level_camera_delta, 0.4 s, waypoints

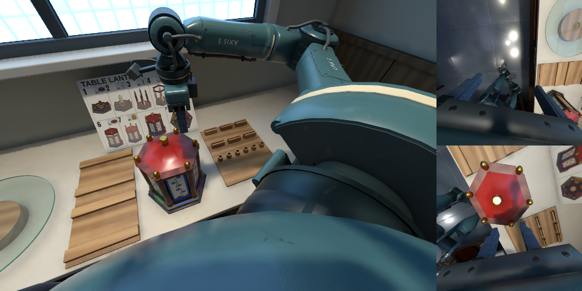R -95 301 360, -1 100 0, -21 0 98, 45. L -422 172 -153, 1 100 0, -6 0 100, 110. Base. Head -49 48. Camera 1371, 0 74 67, 100 0 0

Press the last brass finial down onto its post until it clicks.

R594492528500500499500 L500500500500500500500 B500500500 E500500
